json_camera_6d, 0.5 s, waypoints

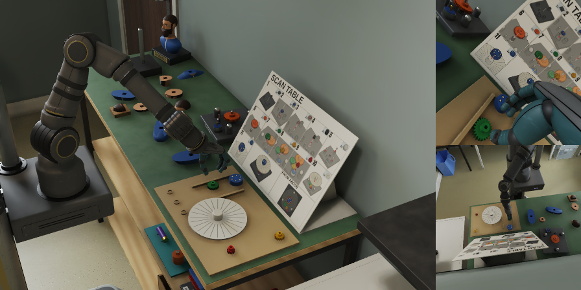R -14 71 1621, 0 83 56, 90 -25 37, 30, tips 13 18 104, 20 60 105, 6 61 105. Base. Camera 1037, 0 -83 -56
{"arm": {"position": [-0.014, 0.071, 1.621], "rotation": [-0.441, -0.504, 0.743, 0.897, -0.246, 0.366], "gripper": 0.030, "thumb": [0.013, 0.018, 0.104], "index": [0.020, 0.060, 0.105], "middle": [0.006, 0.061, 0.105]}, "base": [0.000, 0.000, 0.000]}

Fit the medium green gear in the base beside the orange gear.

{"arm": {"position": [-0.015, 0.101, 1.643], "rotation": [-0.441, -0.503, 0.743, 0.897, -0.246, 0.367], "gripper": 0.021, "thumb": [0.013, 0.025, 0.104], "index": [0.020, 0.057, 0.105], "middle": [0.006, 0.056, 0.105]}, "base": [0.000, 0.000, 0.000]}
